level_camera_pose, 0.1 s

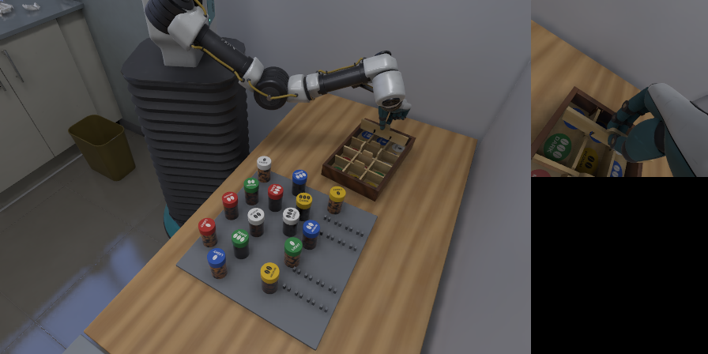R 373 660 857, 4 100 5, 62 -6 78, 1, tips 15 38 124, 24 54 126, 7 54 125, -10 42 56, -22 42 51. Base. Camera 757, 0 72 69, 100 0 0
R593665464504600505562494578001t500500500i500500500m500500500r500500500l500500500 B500500500

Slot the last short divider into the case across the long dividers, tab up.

R593669464504600505561494579000t501511496i499494497m499495497
